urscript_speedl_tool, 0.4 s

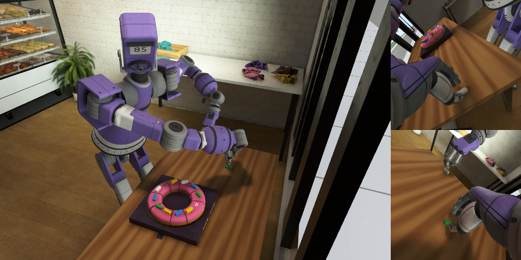R 191 807 1066, -1 100 0, 4 0 100, 23, tips 15 28 125, 24 66 125, 6 66 126, -10 40 66. L 92 809 1300, 0 100 0, 38 0 93, 23, tips 15 -28 124, 24 -66 126, 7 -66 126, -10 -40 66. Base. Camera 855, 2 51 86, 100 -3 0

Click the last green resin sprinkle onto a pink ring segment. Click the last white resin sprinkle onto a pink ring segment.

speedl(in_tool([-0.002, 0.001, 0.008, 0.00, 0.00, 0.00]), a=5) # right
rq_move(194) # right
set_thumb([0.000, 0.000, 0.000]) # right
set_index([0.000, 0.000, 0.000]) # right
set_middle([0.000, 0.000, 0.000]) # right
set_ring([0.000, 0.000, 0.000]) # right
speedl(in_tool([0.001, 0.006, 0.006, 0.00, 0.00, 0.00]), a=5) # left
rq_move(192) # left
set_thumb([0.000, 0.000, 0.000]) # left
set_index([0.000, 0.000, 0.000]) # left
set_middle([0.000, 0.000, 0.000]) # left
set_ring([0.000, 0.000, 0.000]) # left
set_base([0.000, 0.000, 0.000])
